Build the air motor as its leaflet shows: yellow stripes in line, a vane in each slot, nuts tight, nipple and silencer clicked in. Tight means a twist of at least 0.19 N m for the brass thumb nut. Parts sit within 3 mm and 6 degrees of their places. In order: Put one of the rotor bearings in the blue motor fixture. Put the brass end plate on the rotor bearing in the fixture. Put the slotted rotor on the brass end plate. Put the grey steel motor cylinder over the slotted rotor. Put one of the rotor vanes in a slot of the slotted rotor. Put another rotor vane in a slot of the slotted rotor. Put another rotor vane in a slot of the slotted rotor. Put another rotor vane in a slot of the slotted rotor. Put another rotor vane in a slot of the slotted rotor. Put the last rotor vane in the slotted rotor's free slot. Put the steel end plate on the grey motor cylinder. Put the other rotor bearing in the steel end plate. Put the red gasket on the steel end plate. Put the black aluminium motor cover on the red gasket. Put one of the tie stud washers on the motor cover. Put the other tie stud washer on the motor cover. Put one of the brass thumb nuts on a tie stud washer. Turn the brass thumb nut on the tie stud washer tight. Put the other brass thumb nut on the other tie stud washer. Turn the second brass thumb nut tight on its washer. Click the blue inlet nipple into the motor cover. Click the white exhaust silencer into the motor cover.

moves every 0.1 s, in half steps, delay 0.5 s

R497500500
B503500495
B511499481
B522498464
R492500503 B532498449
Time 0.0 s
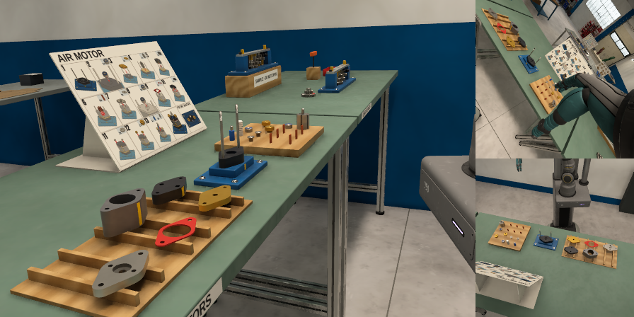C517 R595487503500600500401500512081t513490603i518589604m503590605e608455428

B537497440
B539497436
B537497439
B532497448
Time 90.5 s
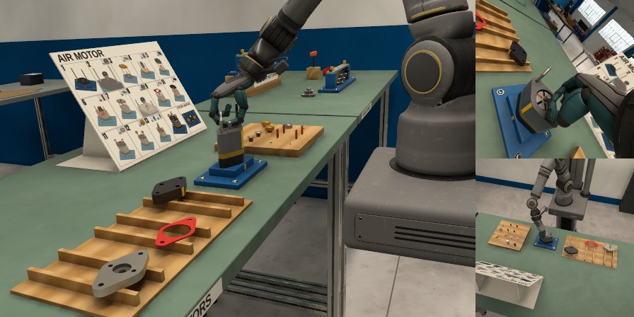C517 R493551481494599492401493486000t514531591i516545592m506537558e566459449

R561454604504534495500m500500502
R575490626505540494500
R580524637505544494500
R580552637505544494500m500500501
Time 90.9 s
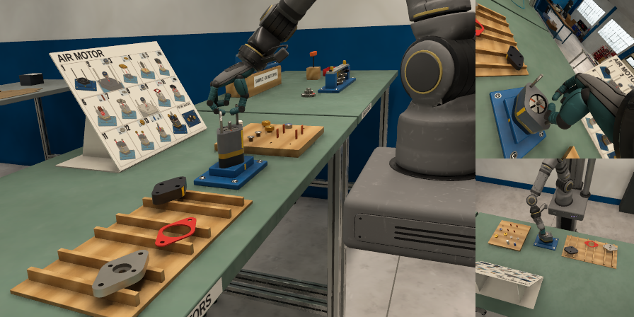C517 R494541483493599492401493488004t514527591i515551592m505537560e569457444

R578574631505542494500
R575588626505540494500
R572592623504540492500
R562590606505534494500
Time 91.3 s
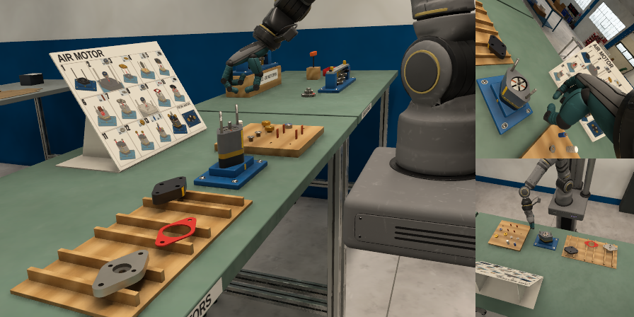C517 R506538504495600496401496511005t514527590i515552592m505537561e571457446

R548584577504526495500e500536567
R529566546
hold
R504518509
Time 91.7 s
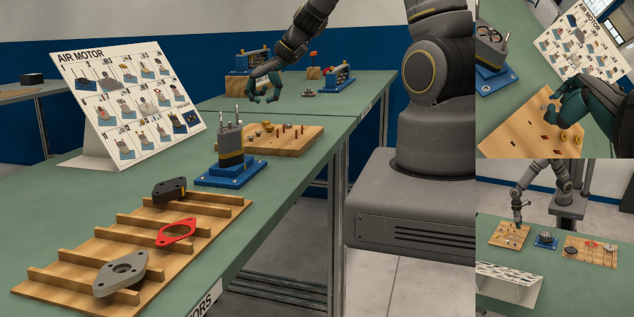C517 R516550522498600498405498531005t514527590i515552592m505537562e569461457

hold
hold
hold
hold
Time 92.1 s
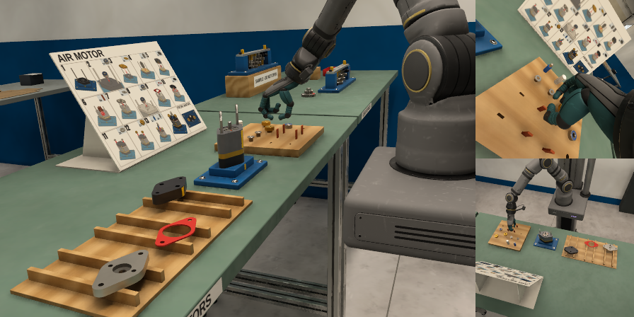C517 R523561532500600499409500541005t514527590i515552592m505537562e569466466

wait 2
R499520498
R498536497
R498536497
R499524498
hold
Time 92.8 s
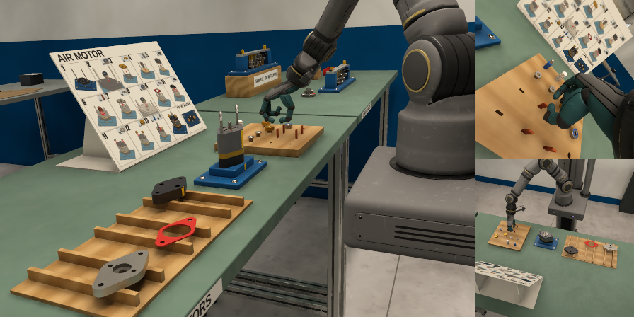C517 R523562532500600500409500541005t514527590i515552592m505537562e569467467

hold
hold
hold
Rt500505500i501495500
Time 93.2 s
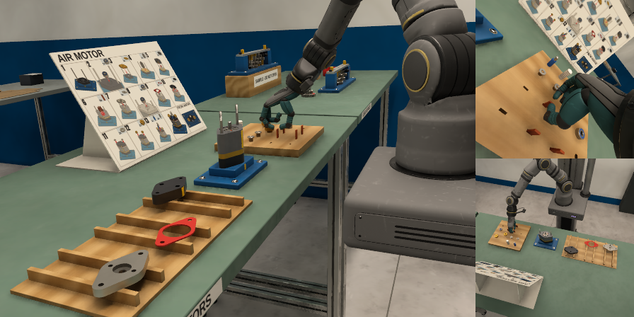C517 R523567532500600500409500541005t514527590i515552592m505537562e569468469

hold
Ri500494500
Rt500503500i500494500
Rt500502500i500495499
Rt500503500i501496499
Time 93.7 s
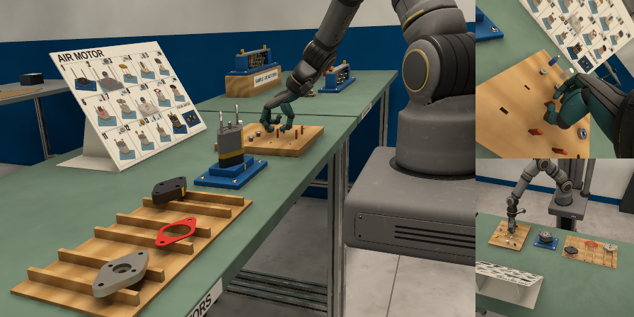C517 R523567532500600500409500541002t514529590i515550592m505537562e569469469

Rt500500499i500498499
Rt501502498i501496498m500500498
Rt501503497i501496497m500500497
Rt501505498i501495497
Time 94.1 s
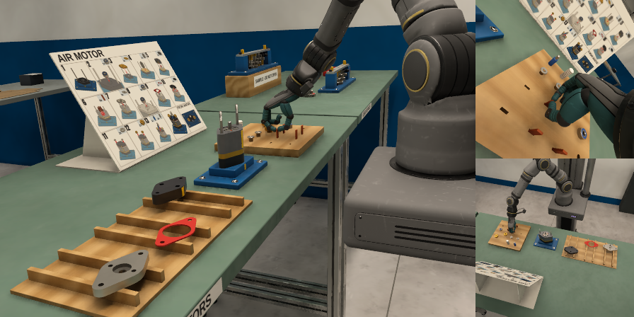C517 R523567532500600500409500541000t514532591i516545592m505537562e569469469

Rm500500497
hold
R498494501m500500497
R498470501
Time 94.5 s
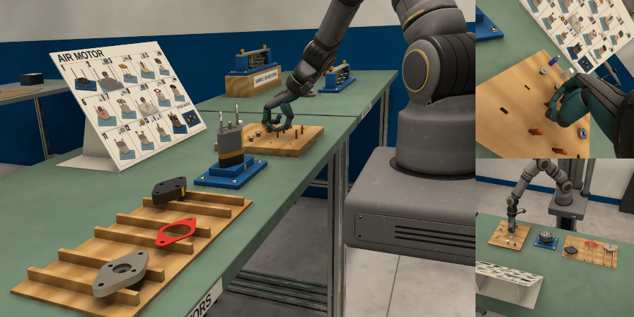C517 R523567532500600500409500541000t515532590i516544592m505537560e569469469

R498438497500502500500
R486408475501508502500m500500498
R473390450501514502500
R453386418501520502500
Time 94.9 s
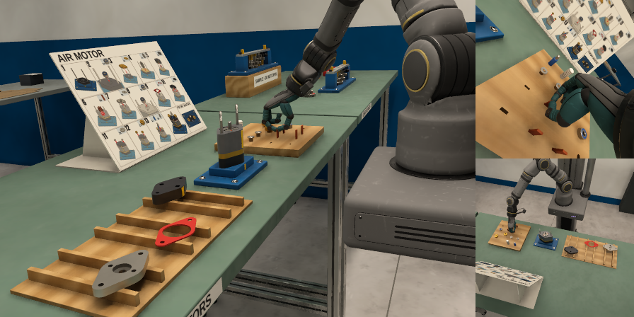C517 R523567532500600500409500541000t515532590i516544592m505537557e569469469

R441390394502526503500m500501498
R433396380502530503500
R431400374502530506500
R428412367502532506500
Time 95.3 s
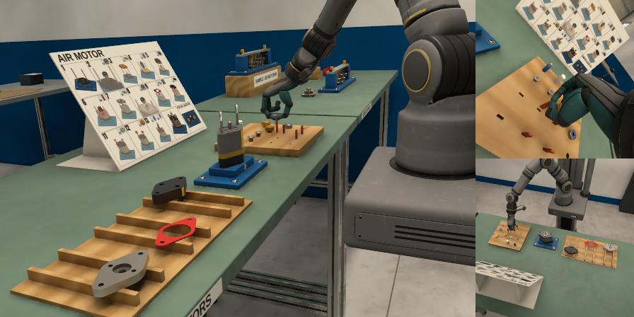C517 R520553528499600501411499545000t515532590i516544592m505537555e570463461

R424426362503534508500
R421450357503538508500
R421476357505538506500
R433510380504532505500
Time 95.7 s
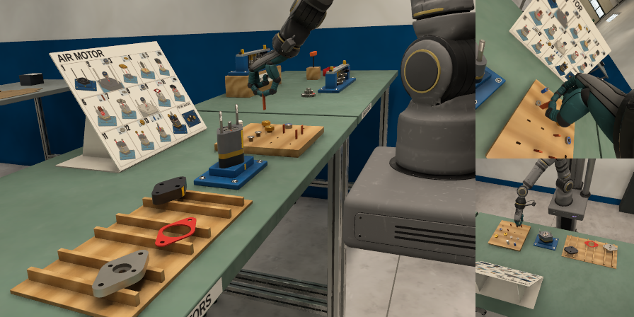C517 R511538511498600502418497557000t515532590i516544592m505538553e574455440

R448538411504524505500
R469556448501516504500
R482558476500508503500
R491540492
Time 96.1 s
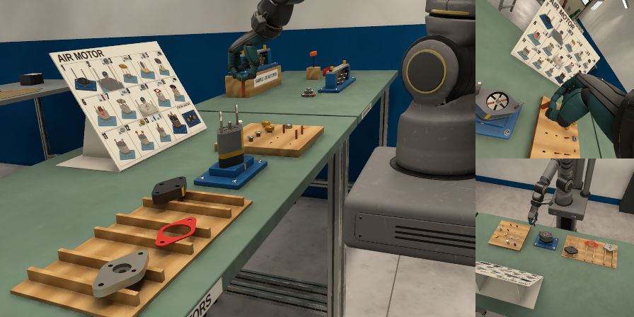C517 R499528488496600505430494572000t515532590i516544592m505538553e579454425

R496522498
hold
hold
hold
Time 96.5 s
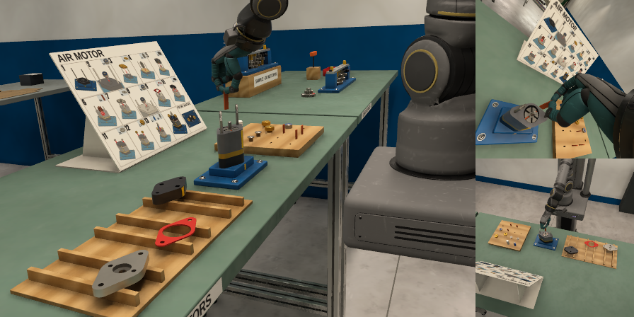C517 R493535476494600507439491579000t515532590i516544592m505538553e576454424

hold
hold
hold
hold
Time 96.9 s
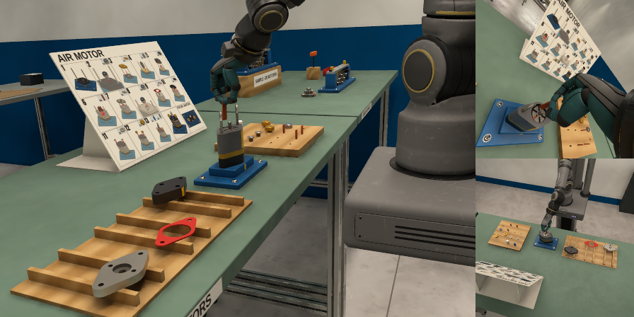C517 R492538476494600507439491579000t515532590i516544592m505538553e575454426

R498502501499496498500
R498502501498492497500
R498504501495490496500
R498504501494490495500
R499510498
R500518497
R499522496
R500520497
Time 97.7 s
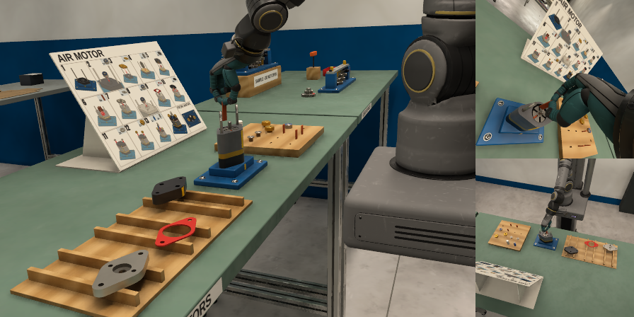C517 R492538476495600505437493577000t515532590i516544592m505538553e575454427

R501514502
R501508504
R499506506
R499506506
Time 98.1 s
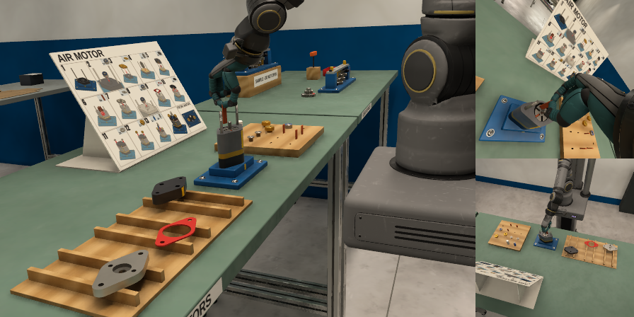C517 R492541475497600503434496575000t515532590i516544592m505538553e574454429

R499506506
R499506506
R500506503
R500506500
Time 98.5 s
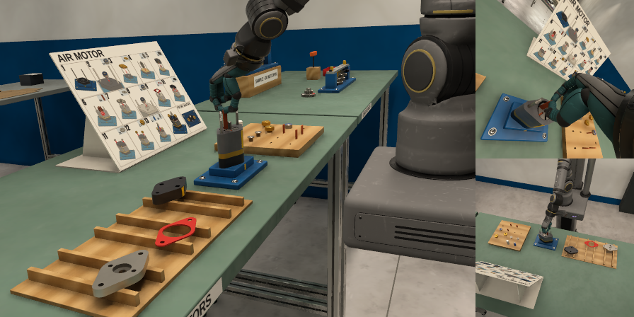C517 R492543475497600503434496575000t515532590i516544592m505538553e573454430

R499504498
hold
hold
hold
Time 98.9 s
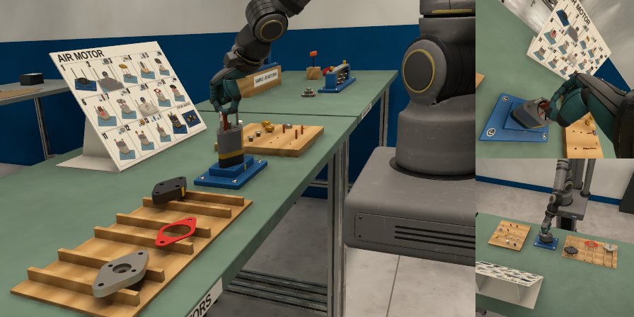C517 R492544476497600503434496575000t515532590i516544592m505538553e573455431

R500510500502500499500
R499518498503500498500
R499528498504500495500
R498530501504500495500
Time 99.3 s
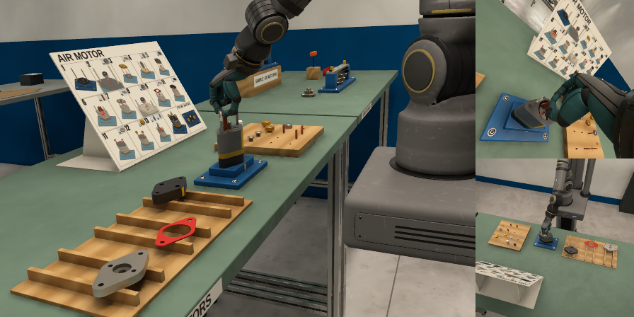C517 R492544476497600503434496575000t515532590i516544592m505538553e573455432

R498528501
R498522501503500498500
R498514501
hold
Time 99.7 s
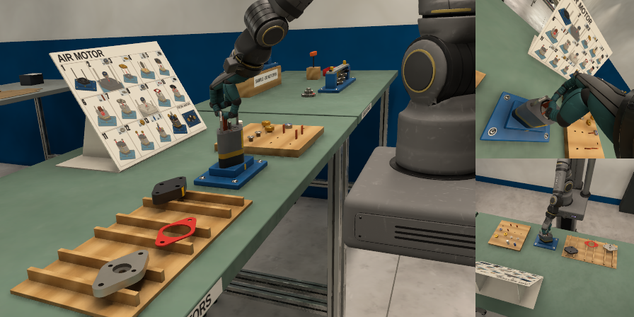C517 R492547475498600504434495575000t515532590i516544592m505538553e572455434

hold
hold
hold
R501500502500494500500
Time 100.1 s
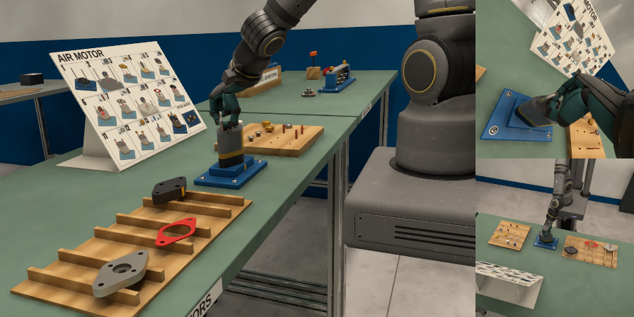C517 R492551475500600506434495575000t515532590i516544592m505538553e570455438

R501500502500488500500
R502500499500474500500
R503500498500462500500
R503500498500456500500
R505500496499454498500
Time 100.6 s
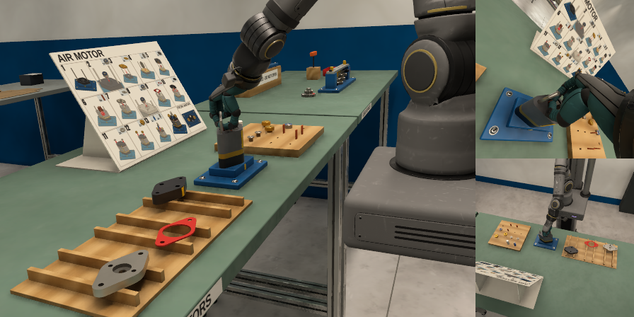C517 R492551476500600506434495575000t515532590i516544592m505538553e570456438

R503500498499456498500e514500509
R503500500500454500500
R504500502501450502500
R504498502500446503500
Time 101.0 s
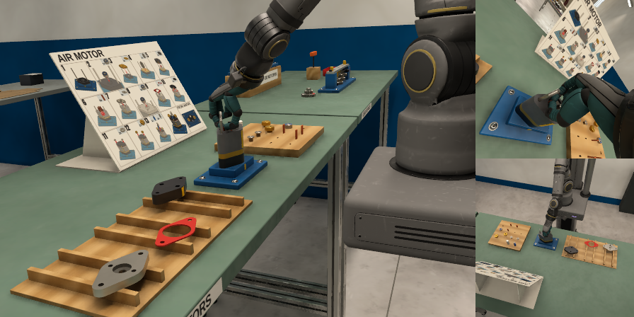C517 R492551475499600506422495562000t515532590i516544592m505538553e571455436

R506496501500440503500e579538626
R506496501500434503500
R506496501500434503500
R507498502501438502500
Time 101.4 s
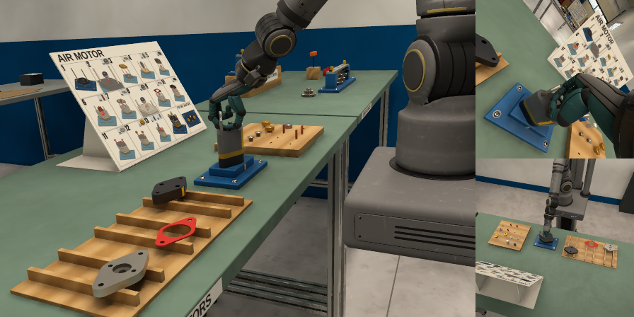C517 R493551474499600505409497540000t515532590i516544592m505538553e574455441

R505498504500450500500
R504500502500464500500
R503500500500478500500
hold
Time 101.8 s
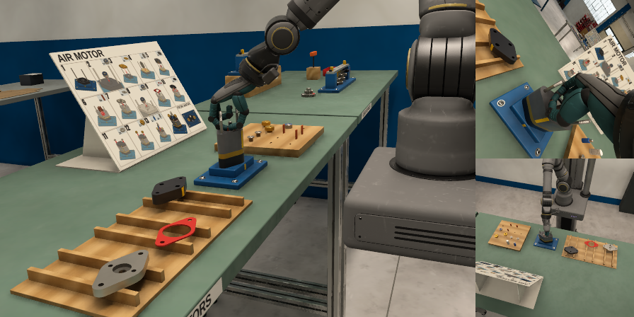C517 R493551474496600504401496512000t515532590i516544592m505538553e587463462

R500500500
hold
hold
hold
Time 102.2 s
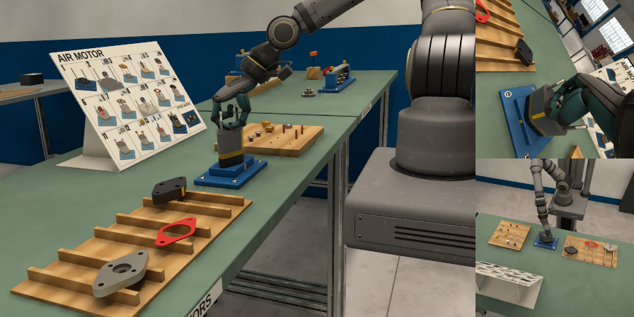C517 R494551475495600503401495485000t515532590i516544592m505538553e594474475

Ri501496498
R500498500t500502499i500498499
R500496500t500499500i500501500
R500490500
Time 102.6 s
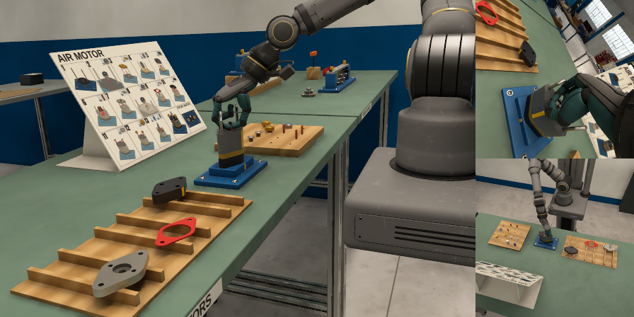C517 R494551474494600503402495482000t515532590i516544592m505538553e594475476

R498464501t500498500i500502500
R498430501t500497500i500502500
R498392501t500496500i499504500
R500370500t500496500i499506499m500499504
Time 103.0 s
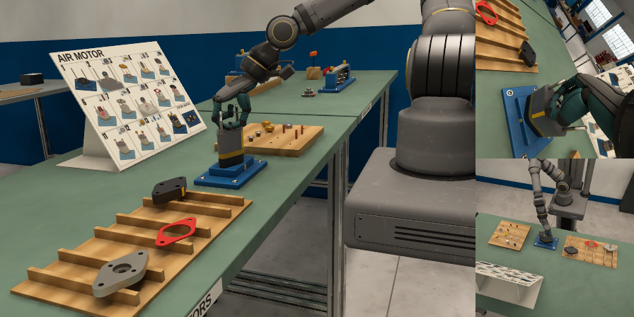C517 R494551474495600503402495482000t515532590i516545592m505538553e594475475

R500372500m500500505
R500390500m500500505
R500428500i500501500m500500505
R500462500m500499504
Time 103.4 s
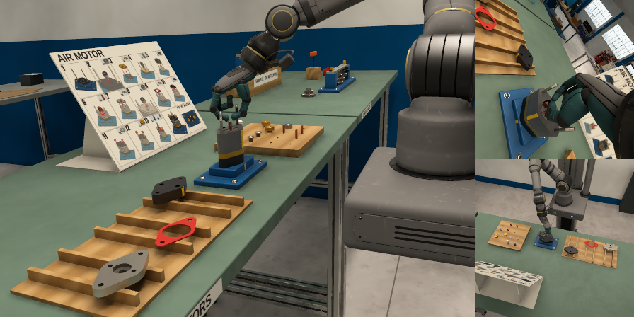C517 R494542475494600504402495482001t515529590i516547592m505538553e597475474

R500486500m500499503
Rm500500502
hold
hold
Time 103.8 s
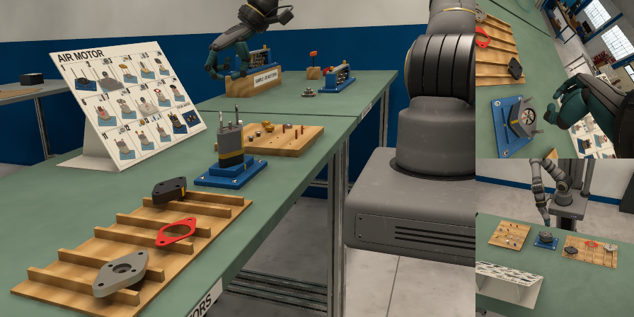C517 R494523474494600504402495482006t515527590i515552591m505537560e600473471

hold
R498506501499496498500
R500514503498492494500e488500507
R501524502497484490500e478496504
R502534503498476484500e467490502
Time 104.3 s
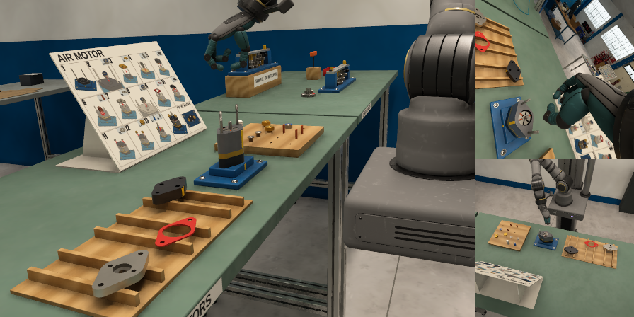C517 R494522474494600503402495482006t515526590i515552591m505537562e600473471

R502542503497470482500e457488502
R502546506496462481500e448486501
R502544509494456485500e440482497
R501538512494450489500e436480491
R498526517495446496500e432478486
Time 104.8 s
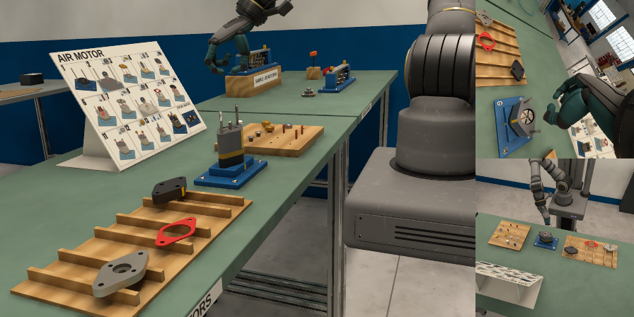C517 R495525475499600502403500475006t515526590i515552591m505537562e597473472

R492514523495446506500e430478477
R489504536497456512500e433476470
R495500554501474514500e441474462
R510496573504500512500e454472455
